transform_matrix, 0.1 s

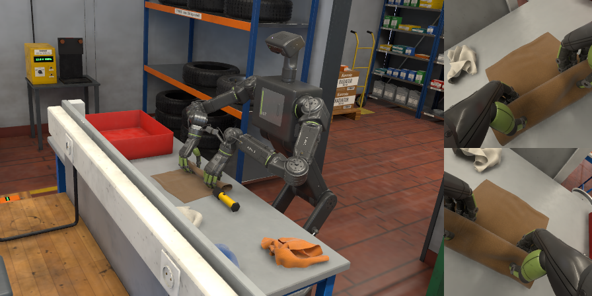R 439 -73 875, -31 14 -94, 95 9 -30, 24, tips 16 29 123, 21 67 125, 4 68 125, -13 71 122, -28 68 109. L 423 73 876, -29 -20 -93, -95 -8 31, 30, tips 15 -26 124, 21 -70 126, 4 -71 125, -12 -71 122, -28 -72 109. Base. Camera 1341 1493 1670, -52 -78 -36, -85 53 8
right matrix: -0.043 0.949 -0.313 0.439 0.985 0.093 0.144 -0.073 0.166 -0.302 -0.939 0.875; gripper: 0.024; thumb: 0.016 0.029 0.123; index: 0.021 0.067 0.125; middle: 0.004 0.068 0.125; ring: -0.013 0.071 0.122; little: -0.028 0.068 0.109
left matrix: 0.135 -0.947 -0.291 0.423 -0.976 -0.076 -0.203 0.073 0.170 0.312 -0.935 0.876; gripper: 0.030; thumb: 0.015 -0.026 0.124; index: 0.021 -0.070 0.126; middle: 0.004 -0.071 0.125; ring: -0.012 -0.071 0.122; little: -0.028 -0.072 0.109
base: 0.000 0.000 0.000

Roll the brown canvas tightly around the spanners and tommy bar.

right matrix: -0.040 0.943 -0.330 0.444 0.985 0.092 0.143 -0.073 0.165 -0.320 -0.933 0.876; gripper: 0.035; thumb: 0.015 0.022 0.125; index: 0.021 0.071 0.125; middle: 0.004 0.071 0.126; ring: -0.013 0.072 0.122; little: -0.028 0.074 0.109
left matrix: 0.138 -0.941 -0.310 0.427 -0.977 -0.077 -0.200 0.074 0.164 0.331 -0.929 0.877; gripper: 0.035; thumb: 0.015 -0.022 0.124; index: 0.021 -0.071 0.125; little: -0.028 -0.074 0.109
